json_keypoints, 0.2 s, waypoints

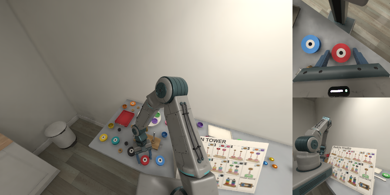R 278 208 19, -42 -21 -89, -44 90 0, 69. Base. Camera 8 162 780, 75 10 -65, 13 -99 0
{"arm": {"points": [328.3, 232.9, 125.5, 298.3, 168.1, 19.2, 258.5, 248.1, 19.1]}, "base": [0.0, 0.0, 0.000]}

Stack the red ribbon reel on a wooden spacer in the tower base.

{"arm": {"points": [327.8, 232.7, 123.0, 298.1, 167.9, 16.6, 258.3, 248.0, 16.5]}}
